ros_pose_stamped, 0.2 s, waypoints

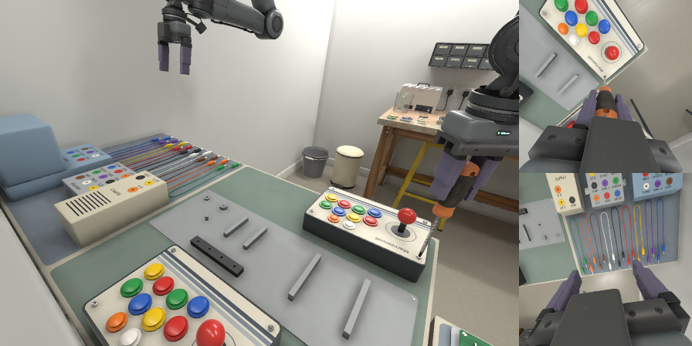R 275 -290 325, 17 0 -99, 0 -100 0, 94. L 301 461 206, -5 -2 -100, -61 79 1, 32. Base. Camera 753 401 400, -71 -52 -48, -60 80 4
right_pose: {position: {x: 0.2750, y: -0.2896, z: 0.3248}, orientation: {x: -0.996, y: -0.001, z: -0.085, w: 0.000}}
right_gripper: {position: 0.0940}
left_pose: {position: {x: 0.3013, y: 0.4613, z: 0.2058}, orientation: {x: 0.320, y: -0.947, z: 0.001, w: 0.024}}
left_gripper: {position: 0.0324}
base: {forward: 0.0000, left: 0.0000, turn_left: 0.000}

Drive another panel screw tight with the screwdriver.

right_pose: {position: {x: 0.2749, y: -0.2900, z: 0.3249}, orientation: {x: -0.996, y: -0.001, z: -0.085, w: 0.000}}
left_pose: {position: {x: 0.3011, y: 0.4614, z: 0.2039}, orientation: {x: 0.073, y: -0.997, z: -0.004, w: 0.020}}
left_gripper: {position: 0.0234}
base: {forward: -0.0003, left: 0.0002, turn_left: 0.000}
